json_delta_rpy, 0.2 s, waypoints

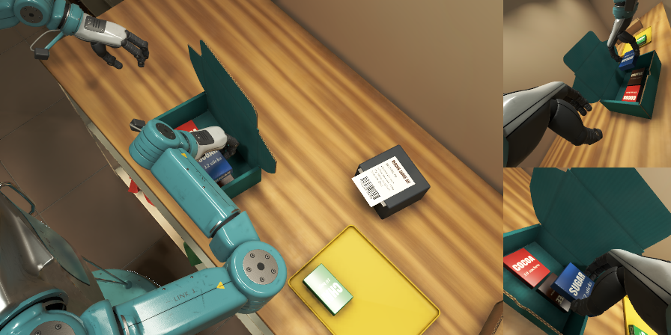R 481 -55 901, -1 0 -100, 98 -20 0, 49, tips 15 13 124, 21 77 125, 4 78 125. L 502 229 953, 17 -19 -97, -66 71 -26, 40, tips 15 -19 125, 21 -74 125, 4 -75 125. Base. Camera 217 -461 1858, 29 31 -90, 71 -71 -2

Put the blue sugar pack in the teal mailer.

{"right": {"position": {"x": 14.9, "y": 43.7, "z": -15.0}, "rotation": {"roll": 0.1, "pitch": -0.1, "yaw": -0.7}, "grip": 0.36, "thumb": {"thumb_x": 1.6, "thumb_y": 17.1, "thumb_z": -2.1}, "index": {"index_x": -0.9, "index_y": -10.9, "index_z": -1.2}, "middle": {"middle_x": 0.1, "middle_y": -6.3, "middle_z": -1.8}}, "left": {"position": {"x": -0.2, "y": -0.1, "z": -0.4}, "rotation": {"roll": -0.1, "pitch": 0.0, "yaw": 0.0}, "thumb": {"thumb_x": 0.1, "thumb_y": -0.4, "thumb_z": -0.1}, "index": {"index_x": 0.3, "index_y": 0.6, "index_z": -0.2}, "middle": {"middle_x": 0.0, "middle_y": -0.1, "middle_z": 0.0}}}
